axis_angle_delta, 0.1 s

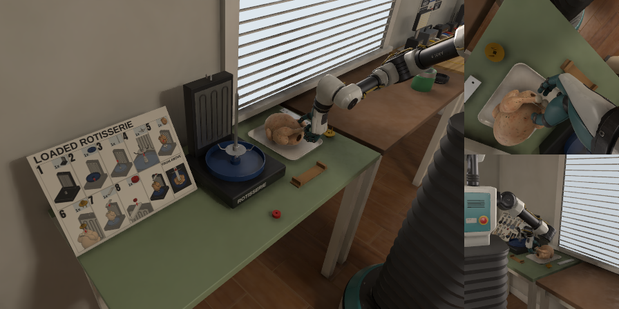R 310 -533 922, 23 -73 -64, -20 61 -77, 48, tips 15 15 125, 24 78 125, 6 79 125, -10 41 66, -22 39 60. Base. Camera 1029 346 1609, -34 -73 -60, -91 42 1

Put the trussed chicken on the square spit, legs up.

position: 0.0 -0.1 0.0; rotation: -0.64 -0.65 0.41 0.2; gripper: 4.1; thumb: 0.0 0.4 0.0; index: 0.0 -0.2 -0.1; middle: 0.0 -0.2 0.0; little: 0.0 0.0 0.0
base: 0.0 0.0 0.0
